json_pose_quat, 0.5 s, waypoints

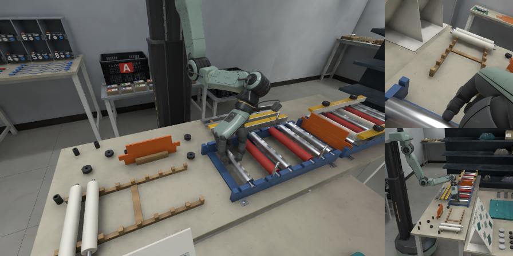R 630 -82 54, 31 0 -95, -9 -100 -3, 20, tips 24 29 149, 25 83 151, 8 54 76, -13 52 67. Base. Camera 937 -402 487, -71 38 -59, 46 89 2
{"arm": {"position": [0.630, -0.082, 0.054], "rotation": [0.006, -0.986, 0.045, -0.158], "gripper": 0.020, "thumb": [0.024, 0.029, 0.149], "index": [0.025, 0.083, 0.151], "middle": [0.008, 0.054, 0.076], "ring": [-0.013, 0.052, 0.067]}, "base": [0.000, 0.000, 0.000]}

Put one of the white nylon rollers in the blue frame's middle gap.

{"arm": {"position": [0.630, -0.082, 0.076], "gripper": 0.019, "thumb": [0.019, 0.030, 0.149], "index": [0.020, 0.083, 0.151], "middle": [0.008, 0.053, 0.089], "ring": [-0.013, 0.048, 0.079]}}
